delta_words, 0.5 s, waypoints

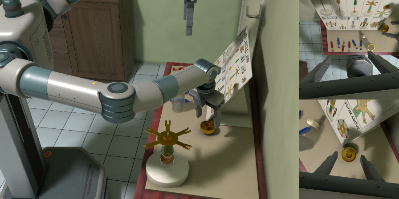R 208 908 993, 15 98 14, 70 0 -72, 78. L 141 646 1285, 0 100 0, -2 0 -100, 128. Camera 988, -1 63 78, 100 2 0

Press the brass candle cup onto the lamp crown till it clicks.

R right 2 down 22 away 1 tipaway 0 L right 0 tipaway 0
